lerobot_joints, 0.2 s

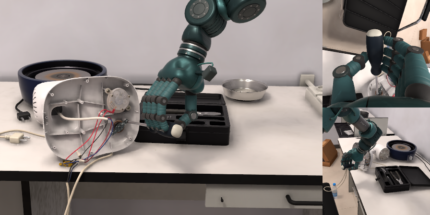R joints -26 41 99 -43 46 -60, 414 385 130, -41 34 -85, -32 82 48, 24, tips 0 -23 145, 35 19 146, 12 19 146, -12 18 146, -35 16 146. Camera -571 403 510, 94 -1 -33, 0 -100 2
{"j1.pos": -25.7, "j2.pos": 41.3, "j3.pos": 98.7, "j4.pos": -43.2, "j5.pos": 45.6, "j6.pos": -59.6, "grip.pos": 19, "thumb_x.pos": 0.0, "thumb_y.pos": -23.5, "thumb_z.pos": 144.6, "index_x.pos": 34.5, "index_y.pos": 18.6, "index_z.pos": 146.2, "middle_x.pos": 11.5, "middle_y.pos": 19.4, "middle_z.pos": 145.6, "ring_x.pos": -11.5, "ring_y.pos": 17.7, "ring_z.pos": 146.3, "little_x.pos": -34.5, "little_y.pos": 15.9, "little_z.pos": 146.5}

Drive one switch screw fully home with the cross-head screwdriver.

{"j1.pos": -22.4, "j2.pos": 43.2, "j3.pos": 99.2, "j4.pos": -49.9, "j5.pos": 42.3, "j6.pos": -58.9, "grip.pos": 7, "thumb_x.pos": 0.0, "thumb_y.pos": 4.0, "thumb_z.pos": 133.3, "index_x.pos": 34.5, "index_y.pos": 6.2, "index_z.pos": 141.8, "middle_x.pos": 11.5, "middle_y.pos": 5.1, "middle_z.pos": 140.3, "ring_x.pos": -11.5, "ring_y.pos": 6.7, "ring_z.pos": 142.4, "little_x.pos": -34.5, "little_y.pos": 5.9, "little_z.pos": 142.8}
